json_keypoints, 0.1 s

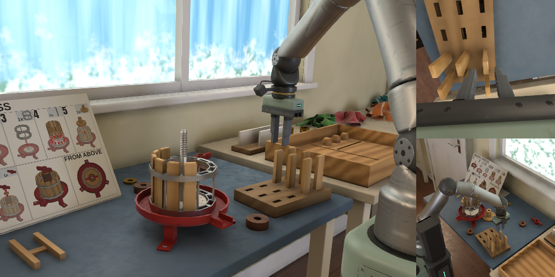R -190 -456 156, 0 0 -100, -10 -99 0, 29. Base. Camera 787 207 434, -70 -67 -23, -70 71 3
{"arm": {"points": [-190.8, -456.0, 276.1, -187.9, -431.8, 156.1, -193.0, -480.5, 156.1]}, "base": [0.0, 0.0, 0.000]}

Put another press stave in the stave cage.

{"arm": {"points": [-191.5, -455.2, 273.1, -188.8, -431.2, 153.0, -194.0, -479.9, 153.2]}, "base": [0.1, 0.0, 0.000]}
